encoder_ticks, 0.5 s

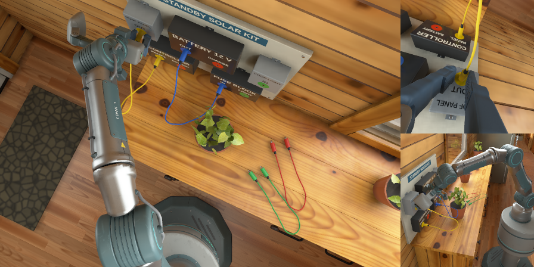R joints -75 29 74 -25 45 48, 288 699 285, 42 44 -79, -66 75 7, 24. Torso joints 35. Base. Camera 254 255 1154, 7 13 -99, 87 -49 0
1190,2379,2892,1768,2564,2591,24,35,0,0,2048

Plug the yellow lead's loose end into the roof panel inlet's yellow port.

1177,2352,2919,1760,2569,2608,24,35,0,0,2048
